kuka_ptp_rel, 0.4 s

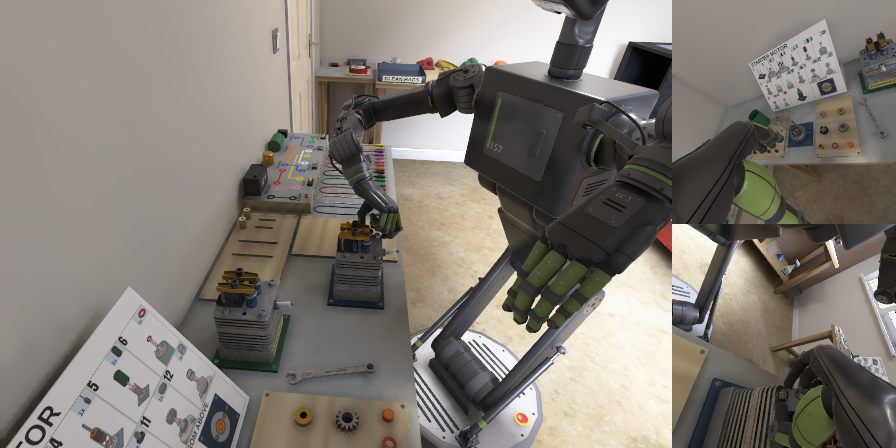R joints 57 50 -68 114 102 -65 -84, 371 -86 114, 27 26 -93, -64 77 2, 10, tips 17 29 106, 18 65 108, 6 43 74, -9 40 66, -21 39 59. L joints 54 71 -16 123 76 -102 37, 405 344 339, 0 0 -100, -100 0 0, 96, tips 15 12 123, 21 -106 124, 4 -106 125, -13 -107 122, -28 -104 102. Torso joints 445. Base. Camera 780 530 652, -36 -74 -56, -90 43 2

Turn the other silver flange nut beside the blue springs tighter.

R: PTP_REL {A1 0.24, A2 -0.96, A3 0.11, A4 -1.46, A5 1.64, A6 -2.22, A7 -3.26}
R: GRIP(9.9)
